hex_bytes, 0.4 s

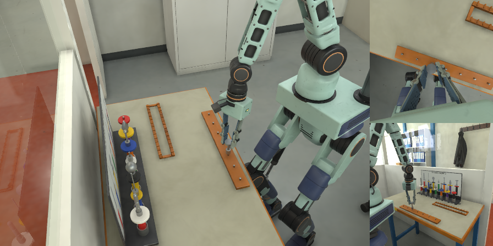R 123 856 851, -9 99 -10, -75 0 66, 28. Base. Camera 946, -3 67 74, 100 4 0

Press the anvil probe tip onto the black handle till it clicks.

9AFAD25F27FD8097FDFDD800800800
